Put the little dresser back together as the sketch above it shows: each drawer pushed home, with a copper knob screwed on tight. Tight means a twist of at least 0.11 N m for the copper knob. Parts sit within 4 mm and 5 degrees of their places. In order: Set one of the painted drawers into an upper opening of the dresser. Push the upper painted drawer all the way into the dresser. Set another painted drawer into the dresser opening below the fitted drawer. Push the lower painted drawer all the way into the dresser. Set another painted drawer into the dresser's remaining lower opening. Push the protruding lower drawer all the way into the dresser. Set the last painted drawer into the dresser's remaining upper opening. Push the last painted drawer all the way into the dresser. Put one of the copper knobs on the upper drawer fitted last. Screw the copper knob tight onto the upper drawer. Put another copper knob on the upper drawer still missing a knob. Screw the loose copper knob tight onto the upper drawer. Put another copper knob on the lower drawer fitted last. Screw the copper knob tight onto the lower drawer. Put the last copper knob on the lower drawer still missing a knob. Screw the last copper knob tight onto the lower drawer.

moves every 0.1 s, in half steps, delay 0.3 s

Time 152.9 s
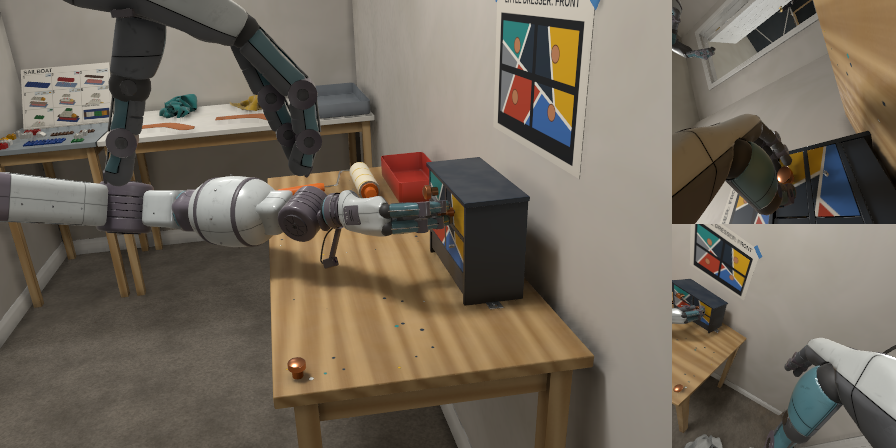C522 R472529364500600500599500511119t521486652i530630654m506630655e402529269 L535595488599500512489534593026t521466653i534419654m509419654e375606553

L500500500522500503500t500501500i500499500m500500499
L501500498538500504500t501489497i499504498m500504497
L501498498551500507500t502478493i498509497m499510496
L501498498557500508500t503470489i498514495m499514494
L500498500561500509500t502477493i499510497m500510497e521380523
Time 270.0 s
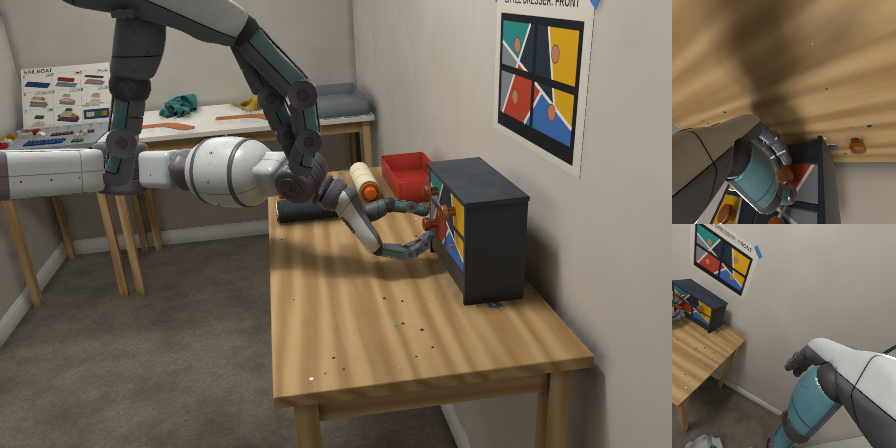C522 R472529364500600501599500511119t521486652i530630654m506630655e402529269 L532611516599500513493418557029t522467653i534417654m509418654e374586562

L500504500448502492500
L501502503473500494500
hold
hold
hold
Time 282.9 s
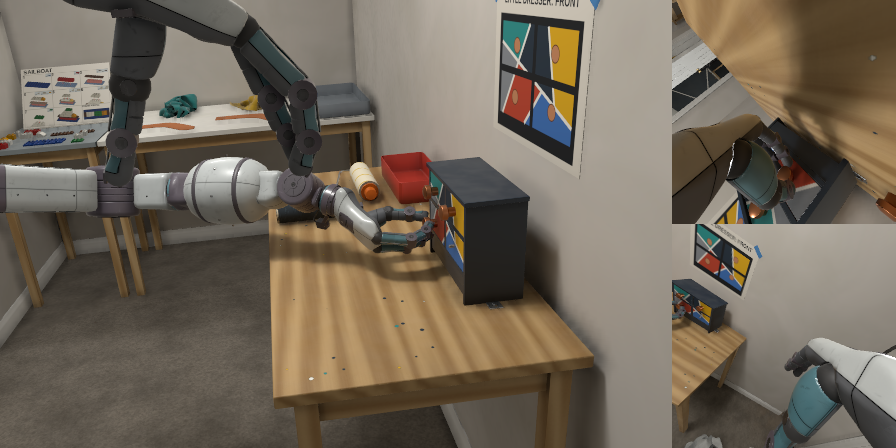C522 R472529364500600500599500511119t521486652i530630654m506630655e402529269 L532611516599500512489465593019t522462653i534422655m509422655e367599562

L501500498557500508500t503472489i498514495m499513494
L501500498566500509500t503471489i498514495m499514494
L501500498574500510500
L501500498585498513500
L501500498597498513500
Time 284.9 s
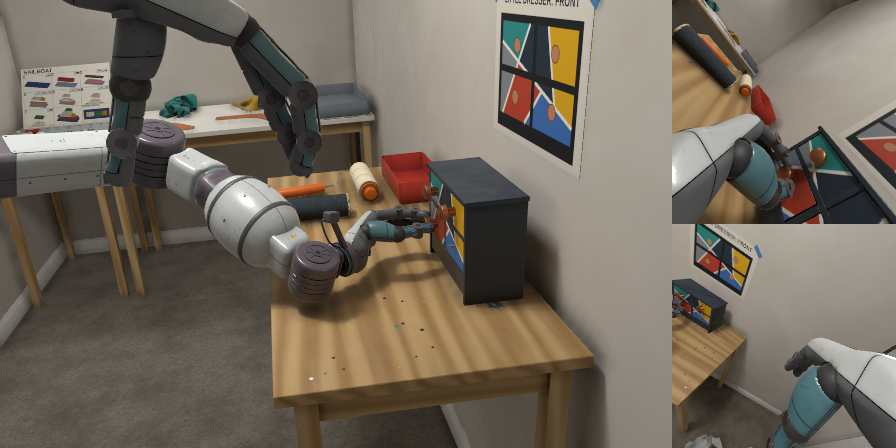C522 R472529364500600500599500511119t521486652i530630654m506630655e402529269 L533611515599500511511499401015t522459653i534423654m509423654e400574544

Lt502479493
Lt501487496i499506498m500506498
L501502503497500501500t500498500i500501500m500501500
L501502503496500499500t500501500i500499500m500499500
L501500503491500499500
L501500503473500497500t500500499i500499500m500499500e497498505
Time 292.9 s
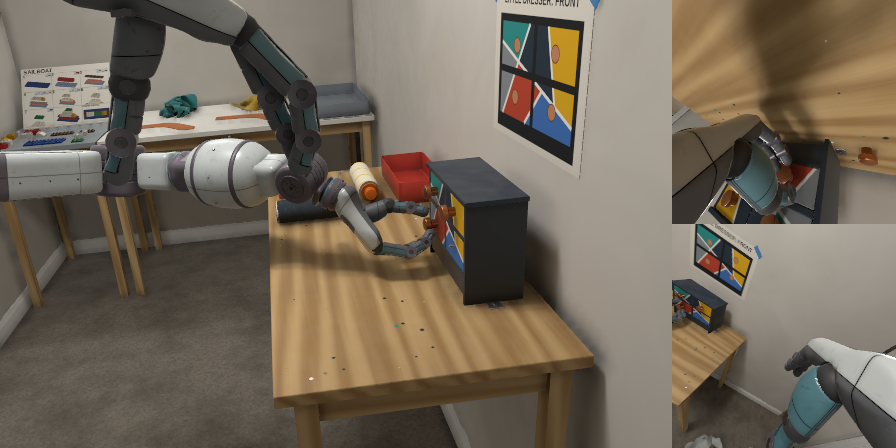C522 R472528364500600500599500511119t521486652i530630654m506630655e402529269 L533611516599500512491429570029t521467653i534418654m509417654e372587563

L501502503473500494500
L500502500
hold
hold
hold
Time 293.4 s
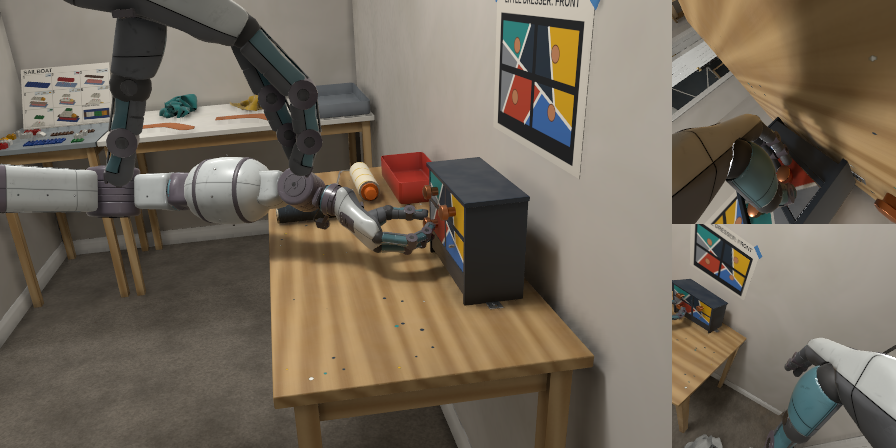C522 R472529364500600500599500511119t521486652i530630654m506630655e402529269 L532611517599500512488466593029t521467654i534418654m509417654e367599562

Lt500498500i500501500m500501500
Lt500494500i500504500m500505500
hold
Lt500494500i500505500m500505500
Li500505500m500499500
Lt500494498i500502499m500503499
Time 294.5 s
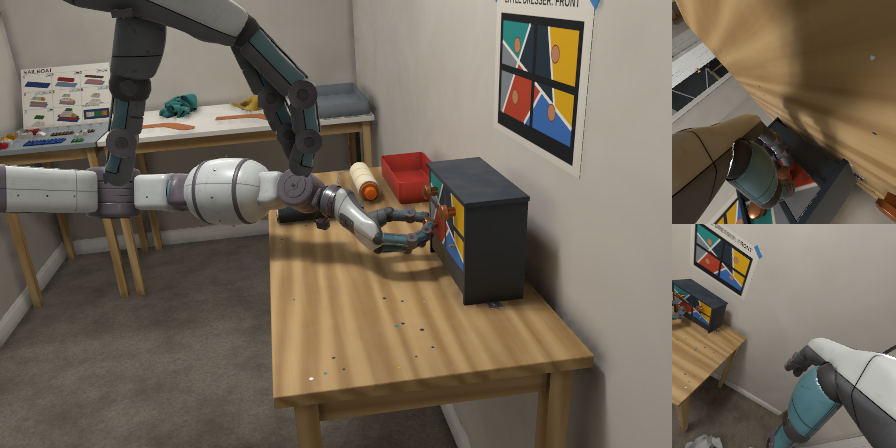C522 R472529364500600500599500511119t521486652i530630654m506630655e402529269 L532612516599499512488464593017t522459653i534423654m509422654e367599561

L501502498564500508500t501478493i499510497m500510496
L501502498571498508500t501474491i498512497m499512496
L501502498581498512500t502472490i498513496m499513495
L501502498589498513500t501473490i498512496m499512495
L501502498594498514500t500476491i498510496m500510495
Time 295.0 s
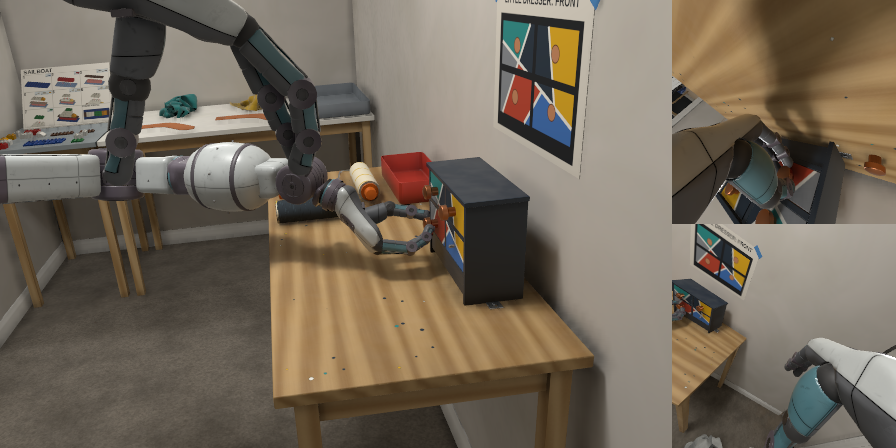C522 R472528364500600500599500511119t521486652i530630654m506630655e402529269 L533611516599499511491428569016t522459653i534423654m509423654e370589563

L503502499579498511500t498478492i498509497m500509496
L502502501546498506500t496480493m500507497e526484486
hold
Lt493480493i498511497
hold
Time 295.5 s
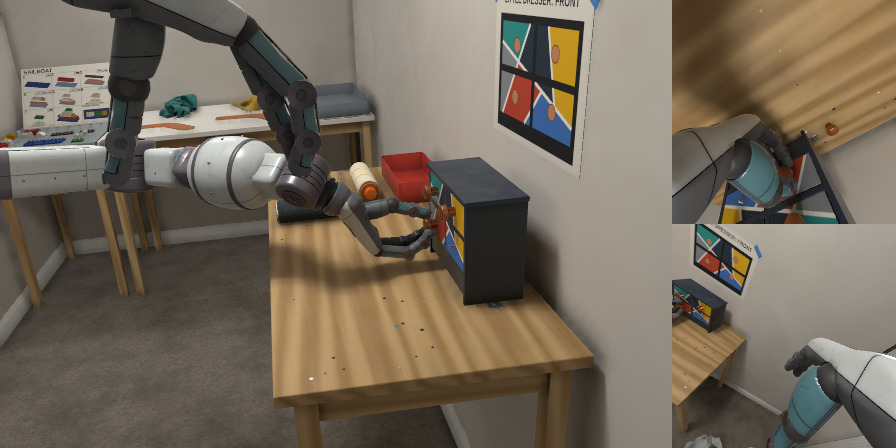C522 R472529364500600500599500511119t521486652i530630654m506630655e402529269 L533611516599499511499400505014t527458653i534422654m508425654e380583559

L501504503508500503500
L501504503526500505500
L501504503542498506500t491481493m501507497
L502504501549498506500
L502504501543498507500
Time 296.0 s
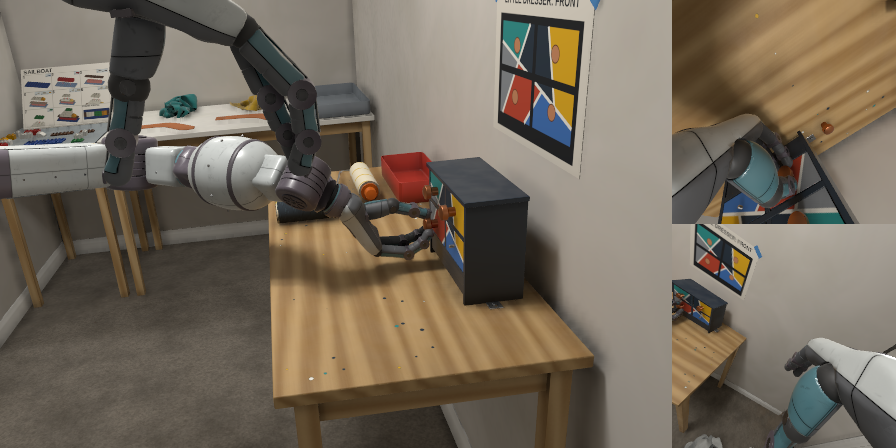C522 R472529364500600500599500511119t521486652i530630654m506630655e402529269 L533611516599499511499400498014t527458653i534422654m508425654e381582558

L501502503526500505500t488482493m501505498
hold
Lt485483494m501503499
Li499511497
Lt493490497i499506498m501502499
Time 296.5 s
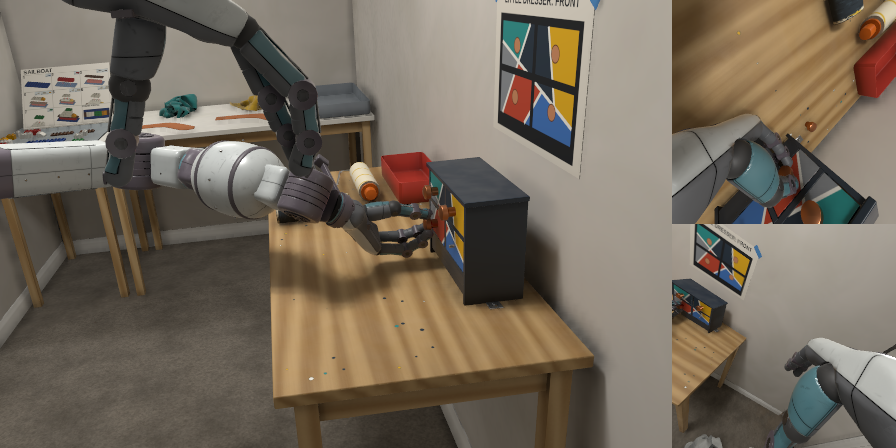C522 R472529364500600500599500511119t521486652i530630654m506630655e402529269 L533611515599500511503405469013t529458653i534422655m508427653e386580555

Lt499498500i500501500m500501500
L501504506504498501500t500501500i499500500m500499500
Li500499500
Lt499501500m500498500
Li500498500
Lt500503499i500496500m500496499
L500502500t496509499i500493500m501490500
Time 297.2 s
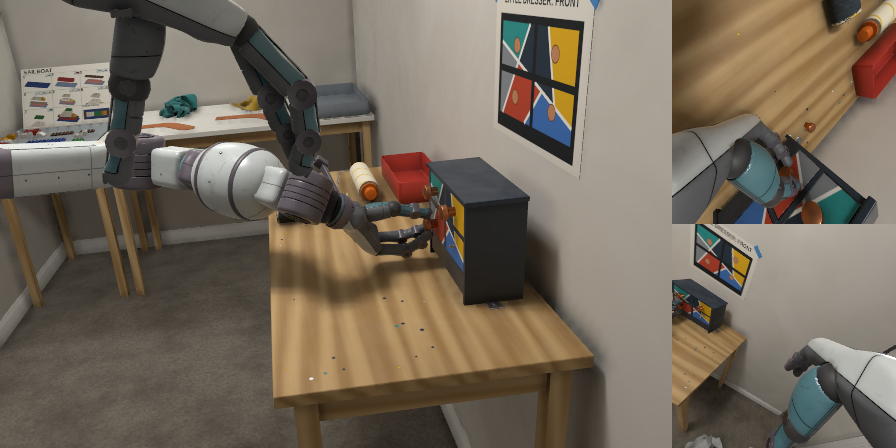C522 R472529364500600500599500511119t521486652i530630654m506630655e402529269 L533611516599499512503406467017t530461653i534421655m507425654e386581555

L497500501502500501500t493514499i500490499m502485500
L494500498t493512500i500492500m502488501
L485500497t496506501m501494501
L467502495497500501500t498502501
L445500493
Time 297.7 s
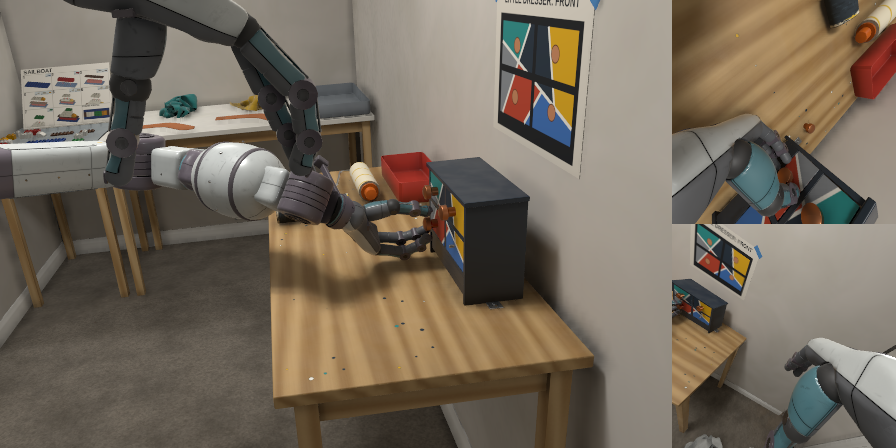C522 R472529364500600500599500511119t521486652i530630654m506630655e402529269 L532611516599500512504406466038t525471653i534412654m508412653e386580555

L416500490
L398494488497500501500
L393478488492500502500e434480546
L406452491483500503500e439464542
L427420495468500508500
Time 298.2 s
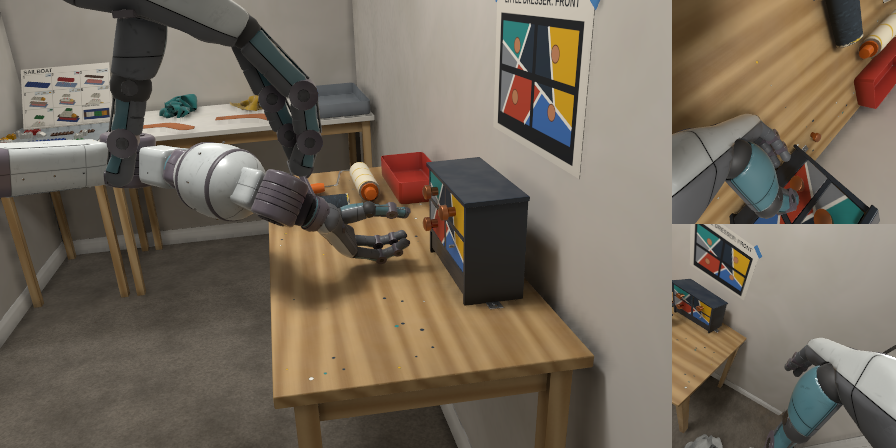C522 R472529364500600501599500511119t521486652i530630654m506630655e402529269 L518611514599500512504406467046t522475654i534409655m509409654e379580560

L448402502456498512500
L467398507447496515500
L481406511441494517500
L495416516439490517500
L503424517439488517500
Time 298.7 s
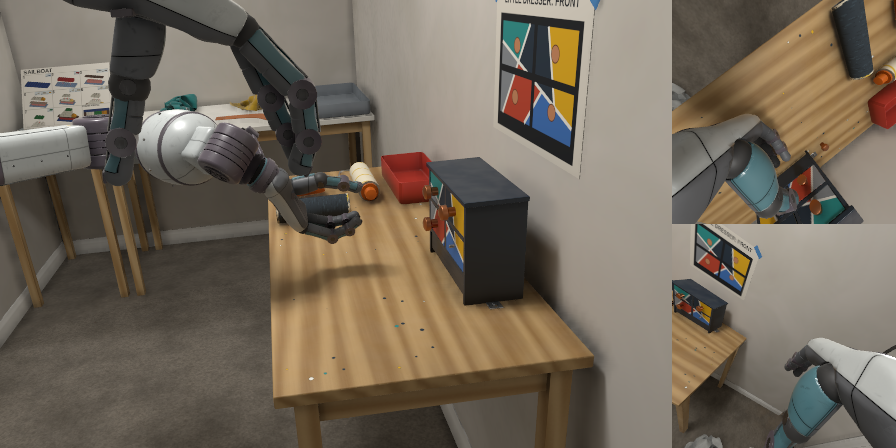C522 R472528364500600501599500511119t521486652i530630654m506630655e402529269 L498595513599510512511401492046t522475654i534409655m509409654e364572570

L510434518440486518500
L514440519441484517500
L518448519441480517500e516486494
L522454521443478518500
L525456521446476517500
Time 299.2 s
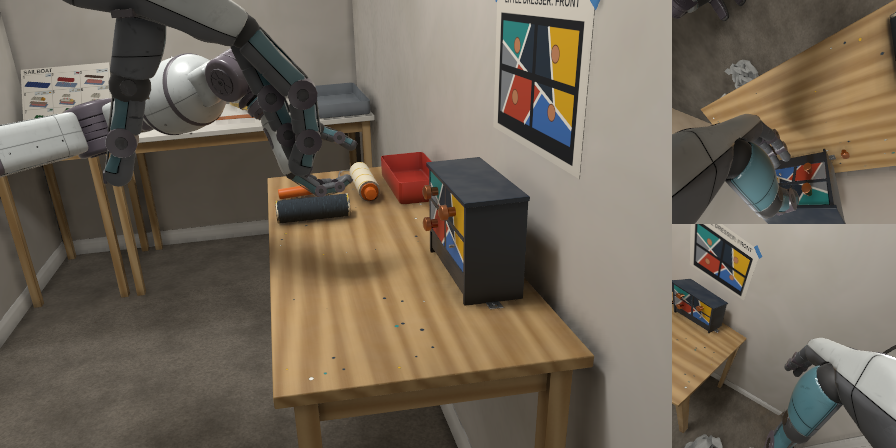C522 R472529364500600500599500511119t521486652i530630654m506630655e402529269 L497576517594532512523414545046t522475654i534409655m509409654e361565572

L527462520446474517500
L529466521449470517500
L531470522449468517500
L531474522451466516500e518496490
L532478521453464517500e518494490
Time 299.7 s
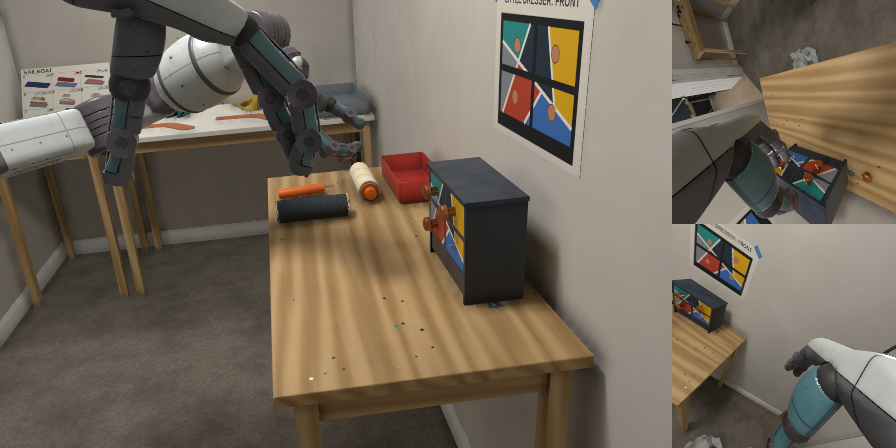C522 R472529364500600500599500511119t521486652i530630654m506630655e402529269 L503566522585552510520451585046t522475654i534409655m509409654e367563570

L533482522455462518500e519498489
L535484523456460516500e518498490
L538488522459458516500
L535492523460456517500
L536496521462456518500
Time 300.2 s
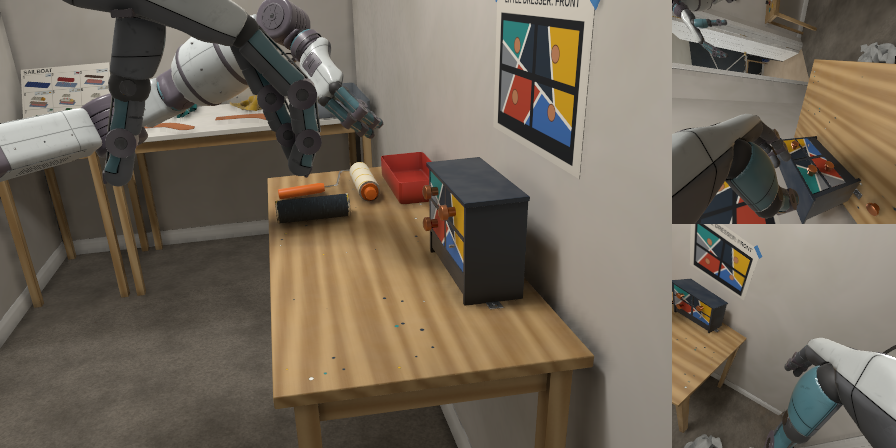C522 R472528364500600500599500511119t521486652i530630654m506630655e402529269 L511561528571570509493494600046t522475654i534409655m509409654e373563567

L538500522464454519500
L541506522466452519500
L540508523469450518500
L541514522472448517500e513484492
L540520523474446519500
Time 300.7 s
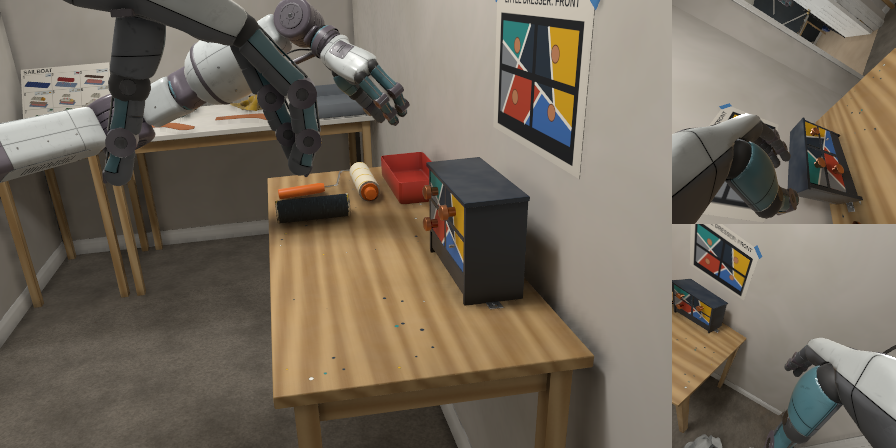C522 R472528364500600500599500511119t521486652i530630654m506630655e402529269 L520560534553584507453523585046t522475654i534409655m509409654e378562563

L541526522475446520500
L541532522478446519500
L543542521480444520500
L542554523484444521500
L542566520486444522500
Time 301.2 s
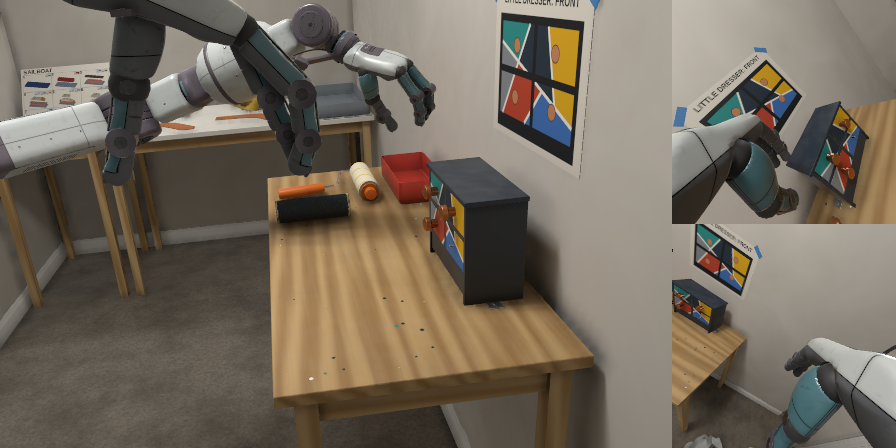C522 R472528364500600500599500511119t521486652i530630654m506630655e402529269 L529565539534594504416528546046t522475654i534409655m509409654e384558560

L538580518489444521500e543496464
L537596517491446521500e542500461
L531608515497450519500
L523614513499460516500
L516608508500470512500
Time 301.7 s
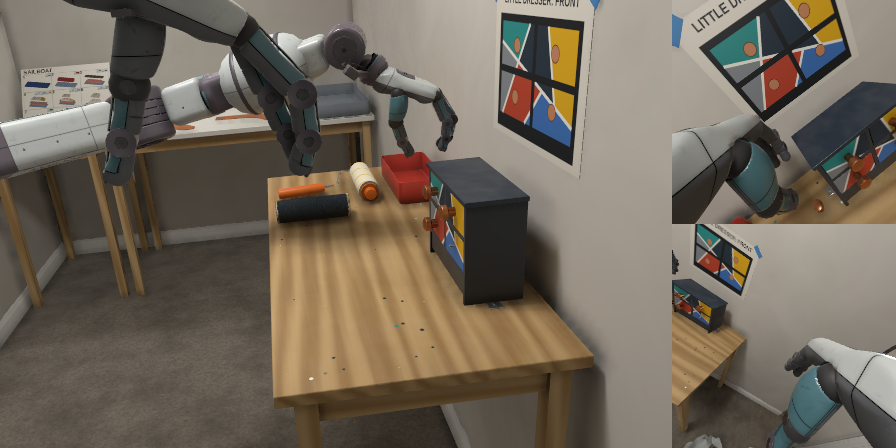C522 R472528364500600500599500511119t521486652i530630654m506630655e402529269 L539582545513599501401513496046t522475654i534409655m509409654e394557551

L508596505502478508500
L503576502503486507500
L502556501502492504500
L500536500e502508497
L500518500
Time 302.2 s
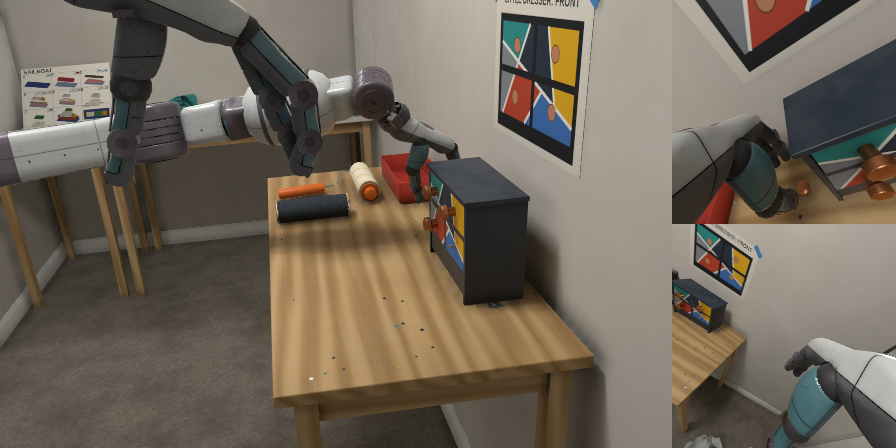C522 R472529364500600500599500511119t521486652i530630654m506630655e402529269 L543609547501600500406501466046t522475654i534409655m509409654e403563542

hold
hold
hold
hold
hold
hold
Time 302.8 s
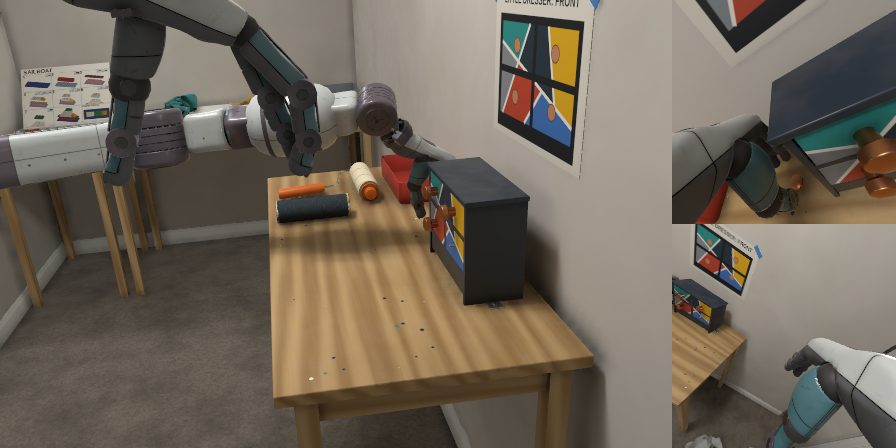C522 R472529364500600500599500511119t521486652i530630654m506630655e402529269 L543615547500600501407500464046t522475654i534409655m509409654e404566541

L499498502
hold
L500498500
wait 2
L503518499
L507534497498500499500
L507546497
L503544499
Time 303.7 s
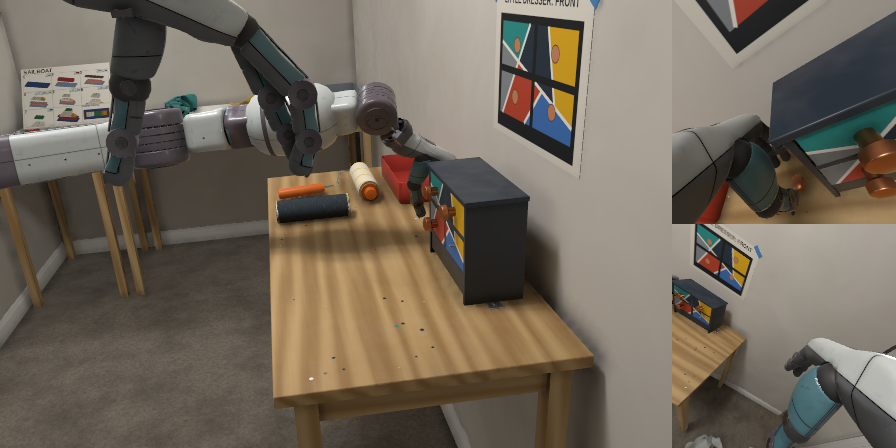C522 R472529364500600500599500511119t521486652i530630654m506630655e402529269 L543615547500600501407500464046t522475654i534409655m509409654e404566541

L500540500
L498530499
L498516499
L500506500
hold
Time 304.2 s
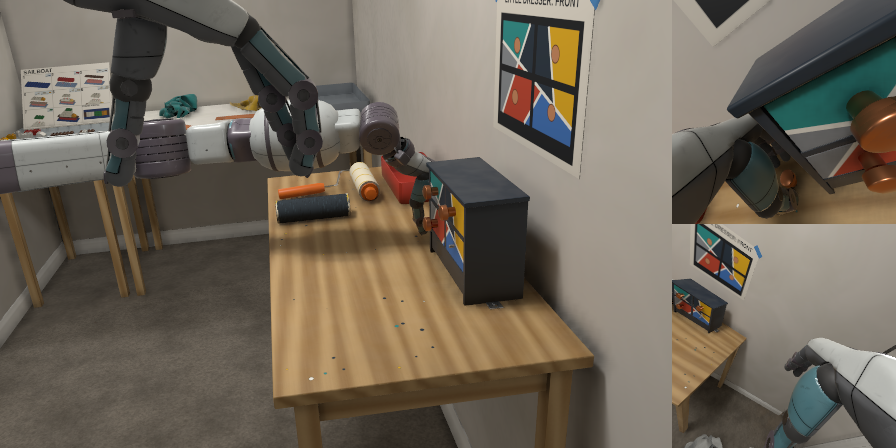C522 R472529364500600500599500511119t521486652i530630654m506630655e402529269 L544625547500600500407500464046t522475654i534409655m509409654e404571540

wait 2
Lt500497500i500502500m500501500
Lt500493500i500506500m500505500
Lt499490500i500509500m500508500
L500500500500502500500t499489500i500511500m500511500
Lt500490500i500511500m500511500
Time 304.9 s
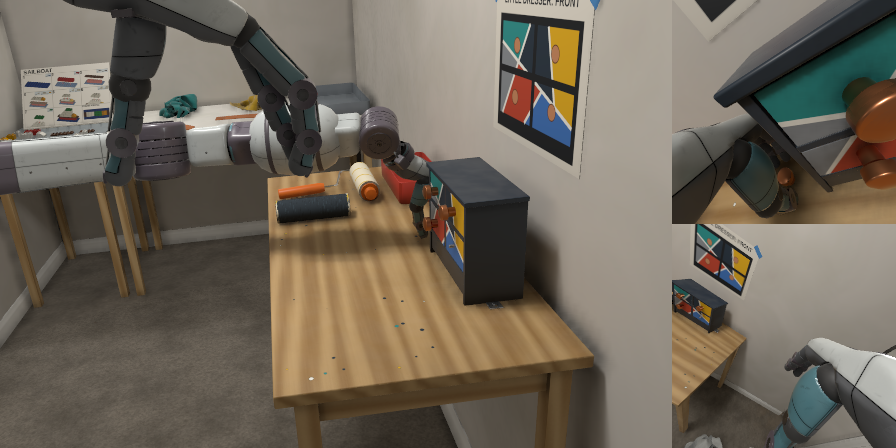C522 R472529364500600500599500511119t521486652i530630654m506630655e402529269 L544627547500600500407500464044t522474654i534410655m509410654e404572540

Lt500496500i500506500m500505500
Lt500496500i500504500m500505500
Lt501489496i499505498m500504498
Lt502478492i498510496m499509496
Lt503476491i498511496m499510495
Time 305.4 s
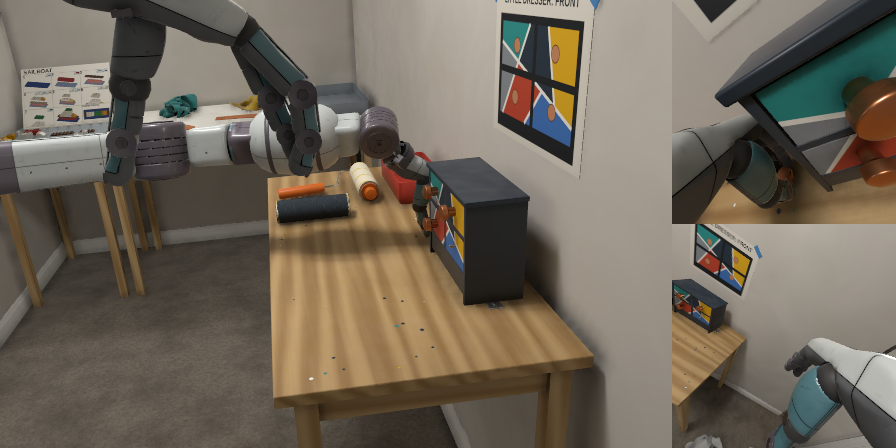C522 R472529364500600500599500511119t521486652i530630654m506630655e402529269 L544627547500600500406500465020t521463654i534423655m509422655e404572540

Lt502480493m499509496
L500492500t503476492i498514496m500512495
L500472500t503475491
L500446500i498514495
L498420499t503476492e501460506
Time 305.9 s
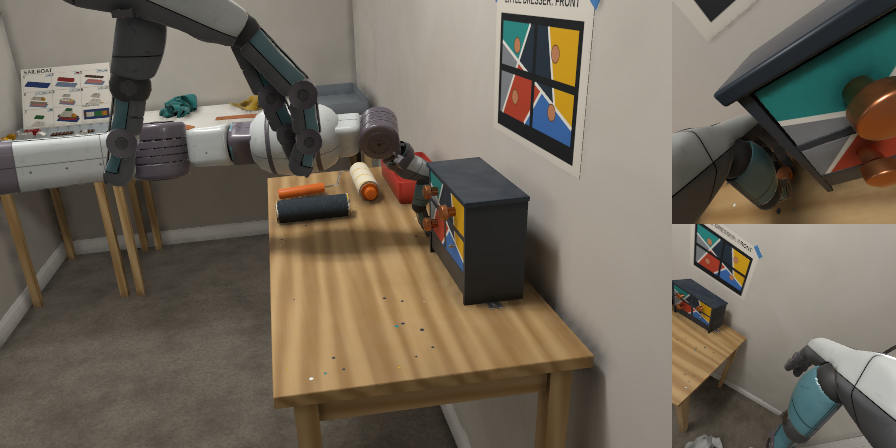C522 R472529364500600500599500511119t521486652i530630654m506630655e402529269 L544627547500600500406500465016t521460652i534423654m509423654e404572540

L498400496500502500500t503477493i498512496m499511496e498448506
L496386495501506496500t503478493m499510496
L494386494500510493500t503479493i498510497
L488388492502514489500t503481494m499509496
L485390486503518488500t503482495i498509497e473468527
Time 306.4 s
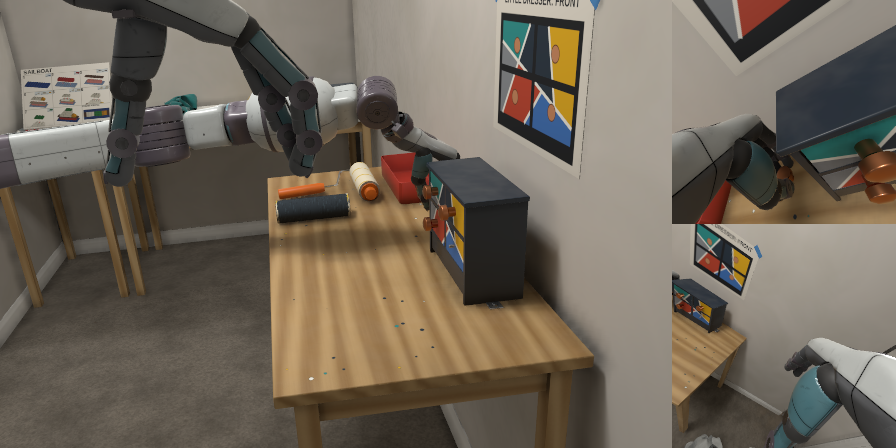C522 R472529364500600500599500511119t521486652i530630654m506630655e402529269 L544608546501600500406501466016t521460653i535424654m509423654e404564541

L480392480505526482500t503483495m499508497e462468540
L475396472507532478500
L466404464510538473500t502484495m500507497
L461414453512544470500
L456432450516546468500
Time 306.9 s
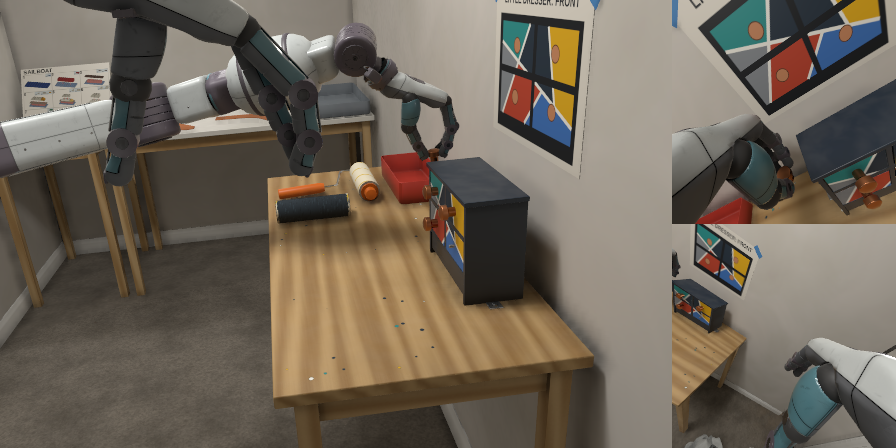C522 R472529364500600501599500511119t521486652i530630654m506630655e402529269 L541579543514599503403514483016t521460653i534424655m509423654e398555548

L457448448519546467500
L458468447522546469500
L460480445527546470500e447516534
L461494443530544469500
L462502444530542469500
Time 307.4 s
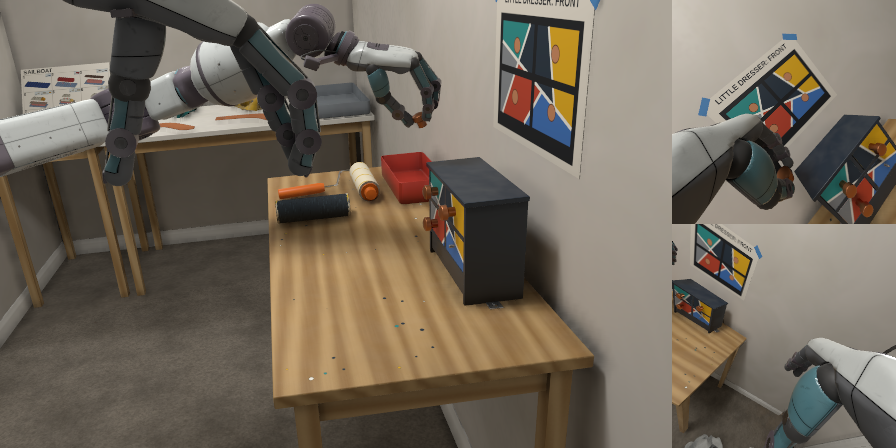C522 R472529364500600501599500511119t521486652i530630654m506630655e402529269 L532560531542590507411540524016t521460653i534424655m509423654e383556560

L464514445534540470500
L467522445537538469500
L470530444539534470500
L471538445540532471500
L473544446543530471500e476516511
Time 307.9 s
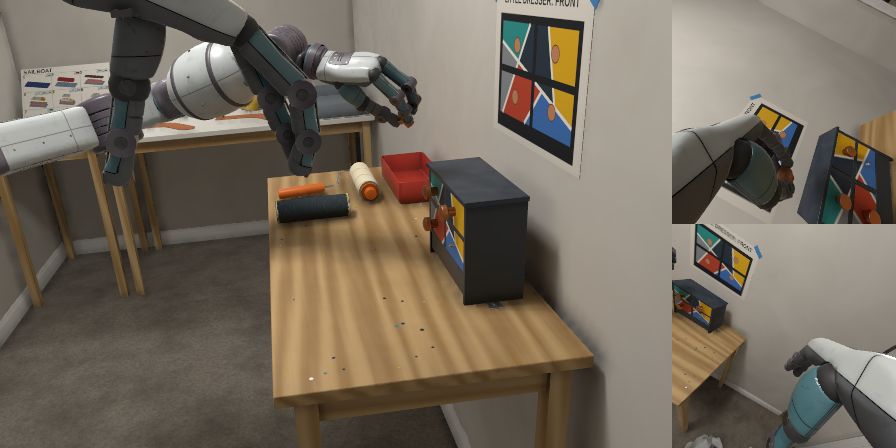C522 R472529364500600501599500511119t521486652i530630654m506630655e402529269 L523558516569572511441547566016t521460653i534424655m509423654e371562568

L477552447545528472500e480514509
L482560447547526471500
L488568449549522472500
L496580452549518472500
L505588453549516472500
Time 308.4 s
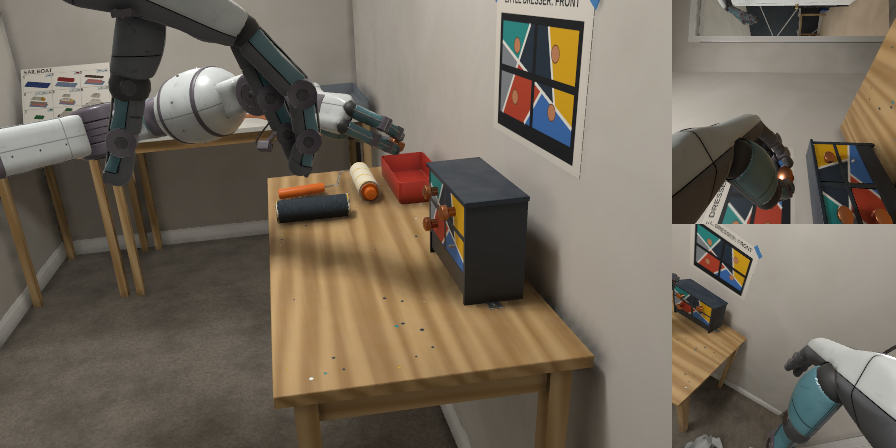C522 R472528364500600500599500511119t521486652i530630654m506630655e402529269 L517567502588546513473527593016t521460653i534424655m509423654e364566571

L513600458548512474500
L523606465545510475500
L535606475539506480500
L543598485531504485500
L543584492522500488500
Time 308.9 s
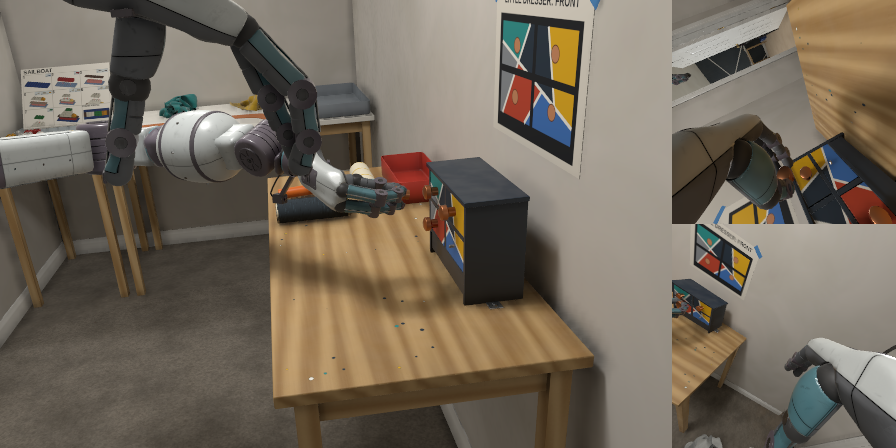C522 R472528364500600500599500511119t521486652i530630654m506630655e402529269 L518588490598516513489488599016t521460653i534424655m509423654e366575569

L538568496515500491500
L533542500508500495500
L528518504504500498500
L517504504t503484495i498509497
L506502502
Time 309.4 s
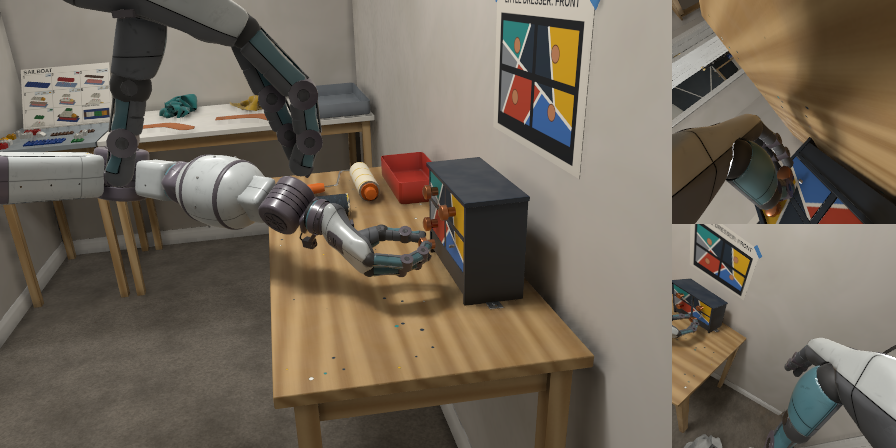C522 R472529364500600500599500511119t521486652i530630654m506630655e402529269 L528610487599501512489467594016t521460653i534424655m509423654e373589562

hold
hold
Lt503483495i498510497m499508497
hold
hold
L504498501501500498500
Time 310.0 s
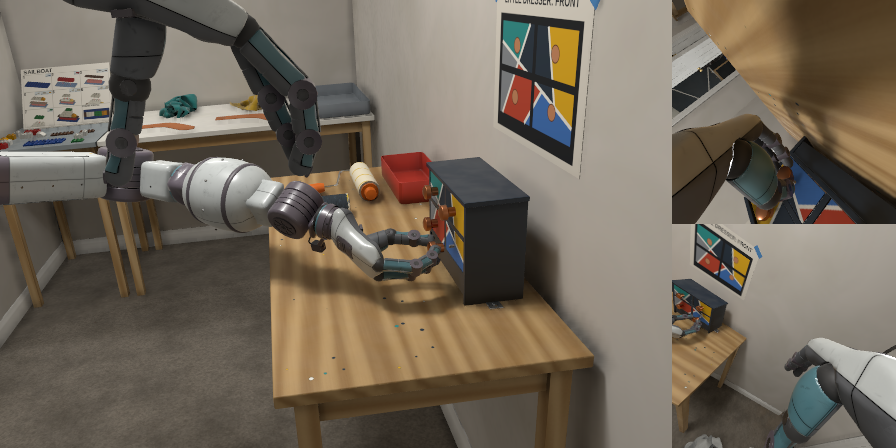C522 R472529364500600500599500511119t521486652i530630654m506630655e402529269 L531611488599501512489466593016t521460653i534424655m509423654e376588560

L509498501
L510500499
L512500500
L512500503
L512500503
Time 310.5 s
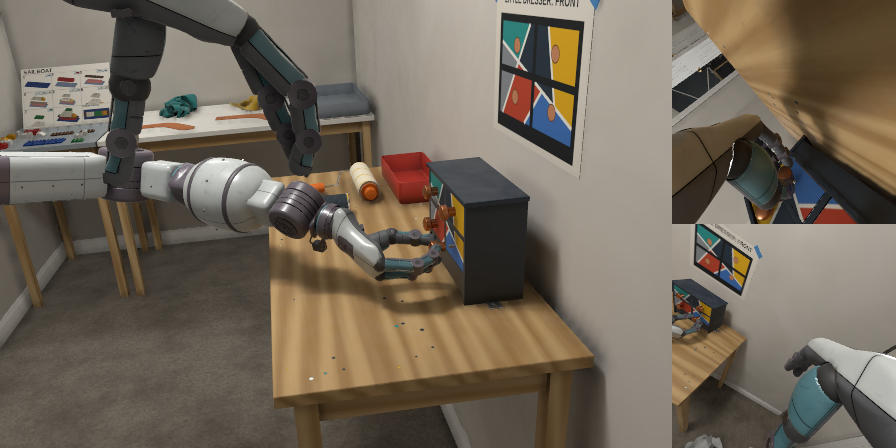C522 R472529364500600500599500511119t521486652i530630654m506630655e402529269 L532611488599500512488466593016t522460653i534424655m509424654e377588559

L512500500
L512500500
L509498501
hold
L504498501
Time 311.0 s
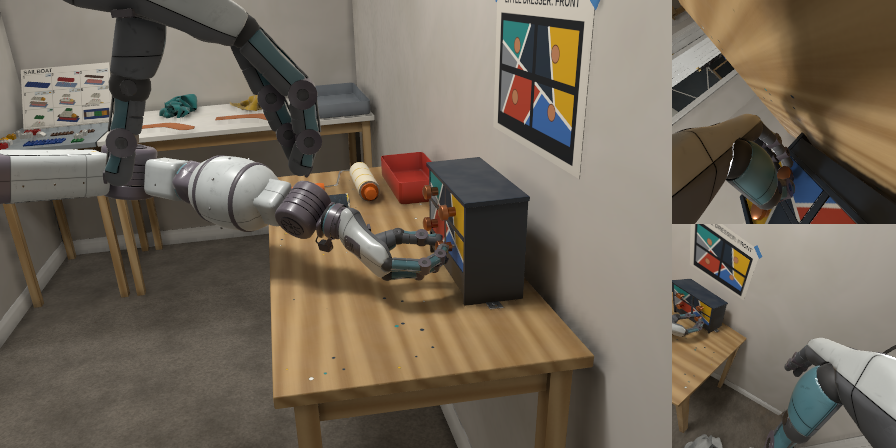C522 R472529364500600500599500511119t521486652i530630654m506630655e402529269 L535611488599500512488466593016t522460653i534424655m508424654e379587558

hold
L504498501506500499500
L506498499529500503500
L506498499558500507500
L505498496580500509500t501483495m500505498
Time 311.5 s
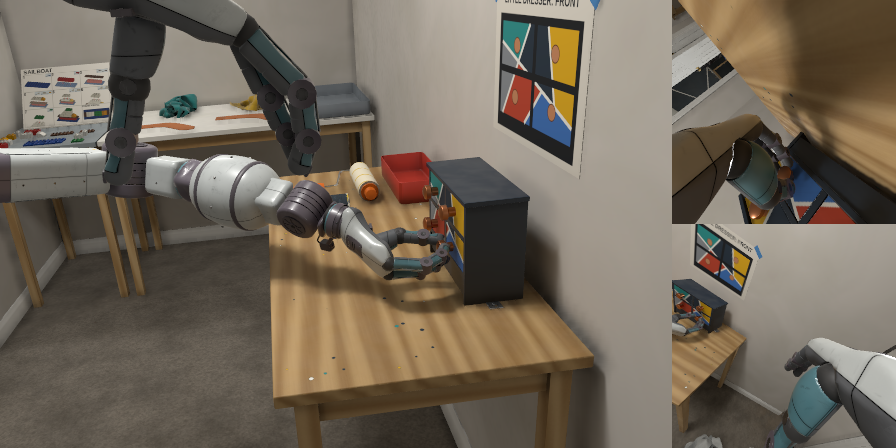C522 R472528364500600500599500511119t521486652i530630654m506630655e402529269 L535611488599500512489466593016t522461653i534424655m508424654e380586558

L507498497592500512500
L507500497598498514500
L506500499601498513500e563428455
L506500499601498513500
L506500499601498513500
